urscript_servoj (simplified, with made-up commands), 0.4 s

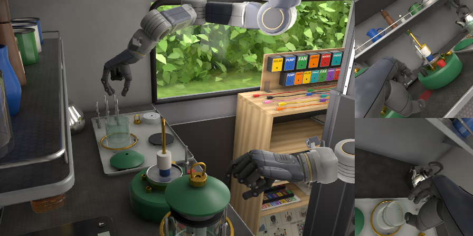R joints 59 91 -93 92 50 -78 81, 562 -374 193, 5 -4 -100, 73 -68 7, 25, tips 14 27 124, 24 67 125, 7 66 125, -10 40 66, -21 39 60. L joints 86 49 -127 111 -39 -9 79, 458 88 88, 53 -37 -77, -63 44 -64, 29, tips 15 -16 124, 15 -77 125, 6 -44 74, -10 -40 66, -21 -39 59. Torso joints 644. Base. Camera 858 524 503, -45 -80 -40, -87 50 0
right: servoj([1.0361, 1.5807, -1.6205, 1.6116, 0.8736, -1.3700, 1.4185])
right: rq_move(189)
right: set_thumb([0.014, 0.027, 0.124])
right: set_index([0.024, 0.067, 0.125])
right: set_middle([0.007, 0.066, 0.125])
right: set_ring([-0.010, 0.040, 0.066])
right: set_little([-0.021, 0.039, 0.060])
left: servoj([1.4939, 0.8535, -2.2119, 1.9289, -0.6889, -0.1632, 1.3853])
left: rq_move(178)
left: set_thumb([0.015, -0.016, 0.124])
left: set_index([0.015, -0.077, 0.125])
left: set_middle([0.006, -0.044, 0.074])
left: set_ring([-0.010, -0.040, 0.066])
left: set_little([-0.021, -0.039, 0.059])
set_torso([0.644])
set_base([0.000, 0.000, 0.0000])

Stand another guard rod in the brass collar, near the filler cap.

right: servoj([1.1043, 1.5315, -1.6592, 1.3646, 0.8595, -1.2146, 1.2991])
right: rq_move(188)
left: servoj([1.4879, 0.8611, -2.2086, 1.9349, -0.6827, -0.1687, 1.3873])
left: rq_move(179)
left: set_thumb([0.015, -0.017, 0.124])
left: set_little([-0.021, -0.039, 0.060])
set_torso([0.642])
